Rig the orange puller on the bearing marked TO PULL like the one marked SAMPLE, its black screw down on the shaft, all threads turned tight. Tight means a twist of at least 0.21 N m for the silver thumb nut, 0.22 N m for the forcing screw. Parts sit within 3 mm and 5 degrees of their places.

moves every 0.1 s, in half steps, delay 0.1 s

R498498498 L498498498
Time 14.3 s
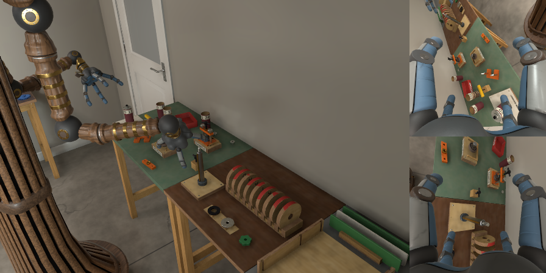C531 R456720601506572569600491500196t500390679i609500679m500609679r391500679e348671562 L340702721562564455429523434195t500610679i610500679m500390679r390500679e239666666

B501497496
B504490485
B508479471
B512469457
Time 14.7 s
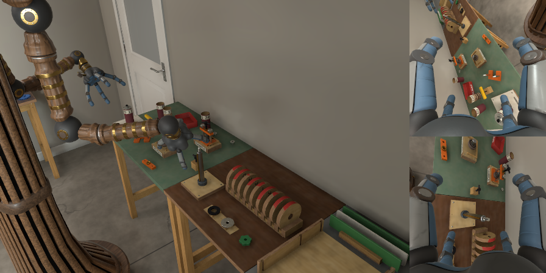C531 R459719596509572568599490497196t500390679i609500679m500609679r391500679e350671560 L346702719561564453427523436195t500610679i610500679m500390679r390500679e243666666

B515461446
B517455437
B517450432
B517449430
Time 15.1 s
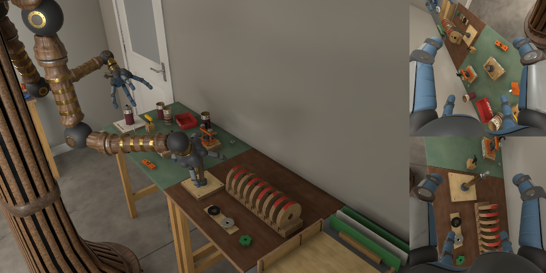C531 R482720554522572565597491477196t500390679i609500679m500609679r391500679e367671540 L397703698550564442415522452195t500610679i610500679m500390679r390500679e285666667

B517450430
B516453433
B514458441
B512466451
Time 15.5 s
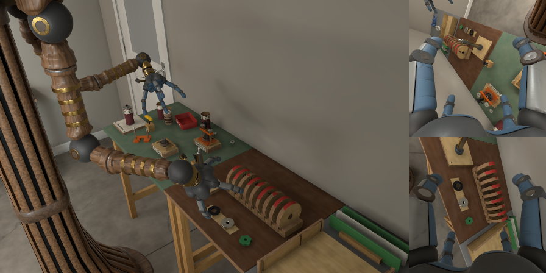C531 R492720512534572561591491460196t500390679i609500679m500609679r391500679e376671523 L435702669538565434408523469195t500610679i610500679m500390679r390500679e316666661

B510474462
B507484476
B503494491
hold
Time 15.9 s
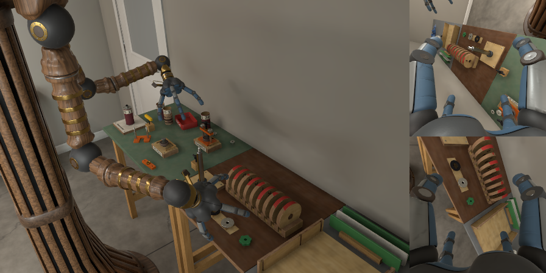C531 R495720489540572557587491451196t500390679i609500679m500609679r391500679e380671510 L454702651531565431405522478195t500610679i610500679m500390679r390500679e338666654

hold
hold
hold
hold
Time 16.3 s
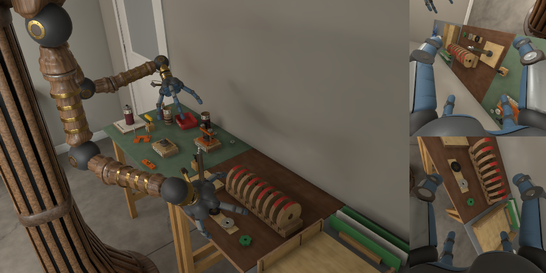C531 R493719491540572557587491451196t500390679i609500679m500609679r391500679e380671510 L452702653532564430405523478195t500610679i610500679m500390679r390500679e338666654

hold
hold
hold
hold
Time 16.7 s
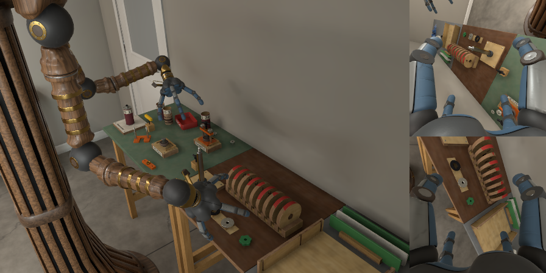C531 R495720490540572557587491451196t500390679i609500679m500609679r391500679e381671510 L453702652532565431405523478195t500610679i610500679m500390679r390500679e338666654

R498488496498500498500 L494486503502500500500t500497500i497500500m500503500r503500500
R500476488494502499500 L493472505502502502500t500492500i491500500m500509500r509500500
R505458475490504497500 L484456514504502503500t500488500i488500500m500512500r512500500
R508440467485504496500 L473442526509502505500t500490500i489500500m500511500r511500500
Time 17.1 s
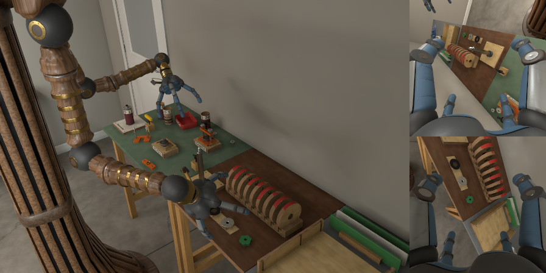C531 R495716488541574554586489450196t500390679i609500679m500609679r391500679e381671510 L452698653531566431405522479187t500604679i603500679m500397679r397500679e338666654

R509426459481506494500 L455436542511504505500t500492500i489500500m500511500r511500500
R508418455479506495500 L441440556511506507500t500495500i489500500m500511500r511500500e487488538
R508414455477506495500 L432450563509506507500t500495500i489500500m500511500r511500500e471480558
R510414454477508495500 L428458570509506507500t500494500i489500500m500511500r511500500e455470576
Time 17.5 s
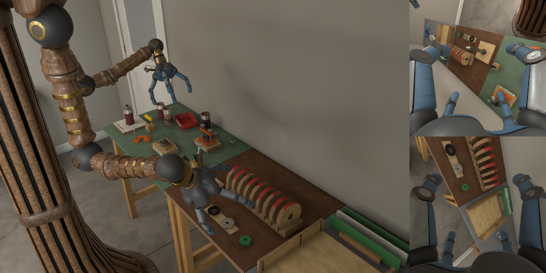C531 R497700478546579541583478449196t500390679i609500679m500609679r391500679e383671509 L442685663526573437404520483162t500593679i589500679m500411679r411500679e336664659

R512414454479508493500 L427464572511506507500t500492500i489500500m500511500r511500500e445462588
R510414452479506493500 L425470572511506509500t500492500i489500500m500511500r511500500e436452595
R510414450477506495500 L425474572509506509500t500491500i488500500m500512500r512500500e428442598
R512416450477508495500 L425478572509506509500t500491500i488500500m500512500r512500500e424430599
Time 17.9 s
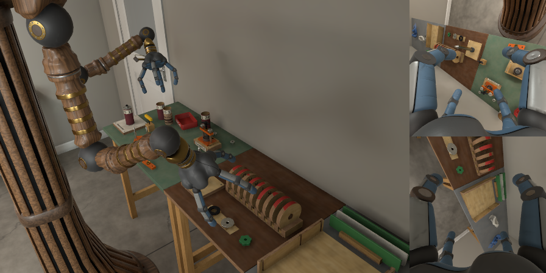C531 R500679465552583521579464450196t500390679i609500679m500609679r391500679e392671506 L424677682519580443402516489136t500582679i574500679m500426679r427500679e320654681

R512416452477508493500 L423480573511506509500t500491500i488500500m500512500r512500500e422418597
R512414452477506493500 L423482573511506507500t500491500i495500500m500505500r505500500e421408591
R512416450479506493500 L423484573509506507500t500491500i495500500m500505500r505500500e424398584
R510418450479508493500 L425488572509506509500t500489500e431396575
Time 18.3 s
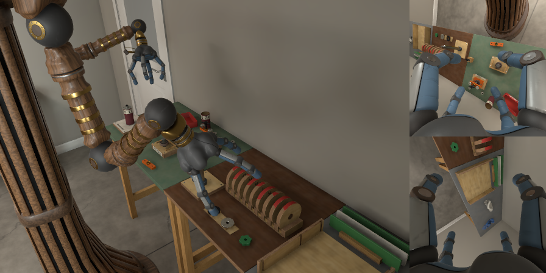C531 R503662456556583506574453453196t500390679i609500679m500609679r391500679e400669504 L410674696513585449401512493116t500572679i564500679m500436679r436500679e306640696

R512416450477508493500 L425490572509506509500t500497499i494500499m500506499r506500499e440400562
R512416450477508493500 L424492570511506507500t500488497i479500495m500521495r521500495e447414543
R512418450479508493500 L425494572511504507500t500496500i499500500m500501500r501500500e457440524
R512418450479508493500 L428498568509504509500t500490499i492500499m500508499r508500499e464442521
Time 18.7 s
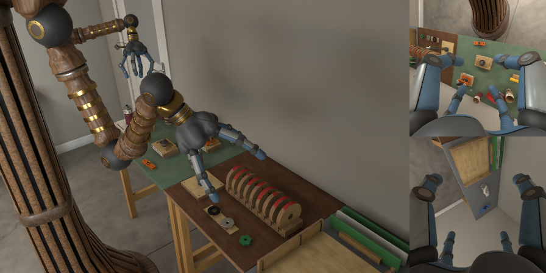C531 R506643444560579489569441457196t500390679i609500679m500609679r391500679e412666500 L393673713506589456400506498091t500560677i551500677m500449677r449500677e291618710

R512418450477508493500 L435502561509506507500t500502501i510500502m500490502r490500502e469436524
R512418450477508493500 L444506554509504507500e476452515
R511418448479508493500 L460510535507502505500t500504501m500492501r492500501e489480506
R513416448479506493500 L478512517504502503500
